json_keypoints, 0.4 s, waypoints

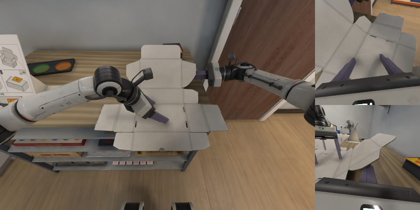R 647 -118 888, 20 96 -21, 98 -20 0, 0. L 466 -2 839, 29 -48 -83, -85 -52 0, 95. Base. Head 0 49. Camera 147 0 1242, 66 0 -75, 0 -100 0
{"right": {"points": [622.8, -233.2, 913.5, 636.7, -116.3, 888.2, 656.3, -120.4, 888.2]}, "left": {"points": [430.9, 55.4, 938.3, 417.0, -32.3, 839.2, 515.4, 27.5, 839.3]}, "base": [0.0, 0.0, 0.000], "head": [0.001, 0.850]}

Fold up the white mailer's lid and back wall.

{"right": {"points": [631.0, -230.4, 897.0, 650.8, -116.0, 865.1, 670.6, -121.2, 865.1]}, "left": {"points": [430.9, 54.6, 925.2, 414.9, -31.1, 824.6, 513.6, 28.3, 824.3]}, "head": [0.004, 0.848]}
